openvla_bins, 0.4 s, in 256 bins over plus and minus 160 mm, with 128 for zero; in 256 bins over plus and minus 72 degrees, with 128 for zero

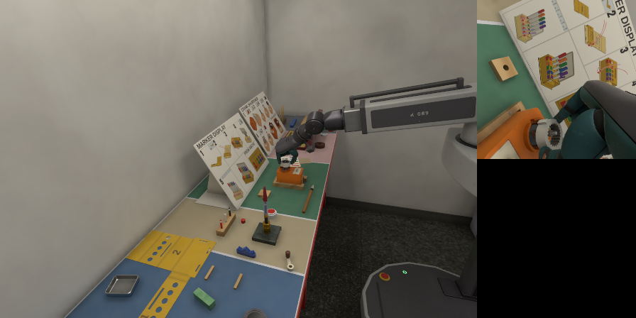R 199 12 1110, 14 68 72, -98 -1 20, 16, tips 14 20 122, 15 69 123, 7 32 70, -8 28 65, -17 31 57. Base. Camera 1413, -9 -90 -43

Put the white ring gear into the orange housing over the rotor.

127 135 131 128 130 128 4 128 128 128 128 128 128 128 128 128 128 128 128 128 128 128 128 128 128
